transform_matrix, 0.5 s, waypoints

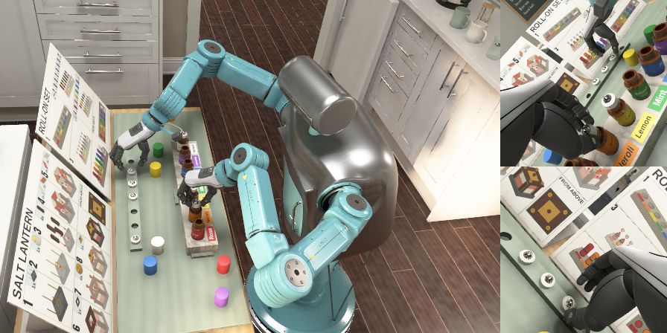R 645 -103 64, 7 1 -100, 98 17 7, 40, tips 15 19 124, 21 74 126, 4 74 126. L 487 104 116, 6 -3 -100, -93 35 -7, 15, tips 15 -30 124, 22 -59 125, 3 -61 125. Base. Camera 641 880 996, -25 -69 -68, -97 22 13
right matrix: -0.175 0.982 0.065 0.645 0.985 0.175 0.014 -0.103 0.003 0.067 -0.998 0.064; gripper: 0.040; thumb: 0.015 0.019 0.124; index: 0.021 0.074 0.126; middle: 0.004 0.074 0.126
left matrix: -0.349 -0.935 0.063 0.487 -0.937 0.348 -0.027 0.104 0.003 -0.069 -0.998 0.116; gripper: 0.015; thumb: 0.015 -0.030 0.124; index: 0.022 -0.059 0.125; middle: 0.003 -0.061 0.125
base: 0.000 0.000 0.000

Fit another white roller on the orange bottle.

right matrix: -0.175 0.982 0.066 0.644 0.985 0.175 0.014 -0.102 0.002 0.068 -0.998 0.053; gripper: 0.032; thumb: 0.015 0.024 0.124; index: 0.021 0.069 0.126; middle: 0.004 0.069 0.126
left matrix: -0.349 -0.935 0.066 0.486 -0.937 0.348 -0.028 0.104 0.004 -0.071 -0.997 0.116; gripper: 0.001; thumb: 0.016 -0.037 0.122; index: 0.021 -0.054 0.123; middle: 0.004 -0.059 0.124
